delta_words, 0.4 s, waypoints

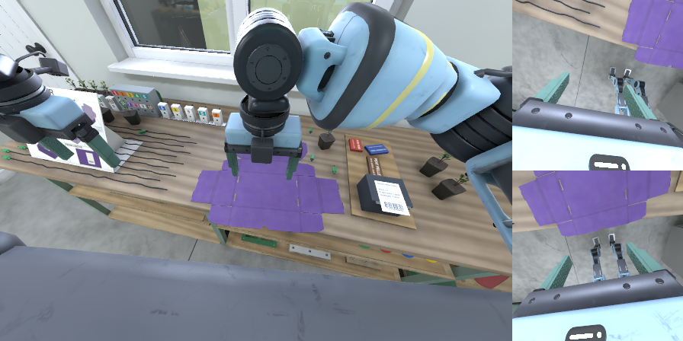R 12 276 218, 1 100 2, 100 0 -9, 100. L -337 252 235, -2 100 2, 99 2 -17, 99. Base. Head 5 52. Camera 561, 0 78 62, 100 0 0

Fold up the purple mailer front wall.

R right 27 down 83 away 52 tipaway 5 close 1 L right 71 down 62 near 7 tipaway 2 cw 19 tipleft 5 close 43 B500500500
